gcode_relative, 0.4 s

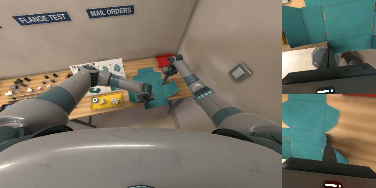R 672 -221 61, -3 15 -99, 21 -97 -15, 0. L 417 -27 47, 0 0 -100, 22 -98 0, 2. Base. Head 1 63. Camera 120 -1 832, 45 1 -89, 2 -100 0

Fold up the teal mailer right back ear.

T1 G91 G1 X-9.5 Y45.4 Z-19.5 A13.6 B2.6 C0.4 S0.0
T2 G91 G1 X0.0 Y0.0 Z0.0 A0.0 B0.0 C0.0 S0.0
